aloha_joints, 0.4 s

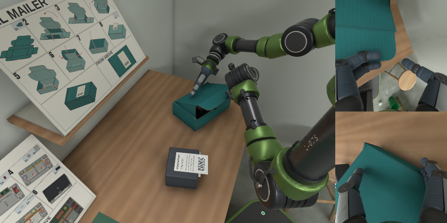R joints -3 42 29 62 -96 44, 649 -22 97, 7 52 -85, 56 -73 -39, 126, tips 0 -72 146, 12 71 147, -12 74 145. L joints -32 -1 103 45 -55 106, 485 -115 153, 38 -32 -86, -3 -94 34, 41, tips 0 30 130, 12 -28 130, -12 -27 130. Torso joints 667. Camera 62 541 740, 59 -41 -70, -58 -82 -1
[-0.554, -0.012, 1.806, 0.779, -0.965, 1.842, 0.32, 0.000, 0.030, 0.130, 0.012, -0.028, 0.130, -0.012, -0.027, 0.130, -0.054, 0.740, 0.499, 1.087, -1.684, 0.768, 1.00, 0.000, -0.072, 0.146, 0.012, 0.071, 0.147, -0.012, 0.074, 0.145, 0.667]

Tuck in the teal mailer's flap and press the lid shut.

[-0.554, -0.021, 1.774, 0.810, -0.912, 1.728, 0.36, 0.000, 0.031, 0.130, 0.012, -0.030, 0.131, -0.012, -0.035, 0.134, -0.055, 0.710, 0.549, 1.096, -1.680, 0.815, 0.88, 0.000, -0.072, 0.146, 0.012, 0.071, 0.147, -0.012, 0.057, 0.150, 0.667]
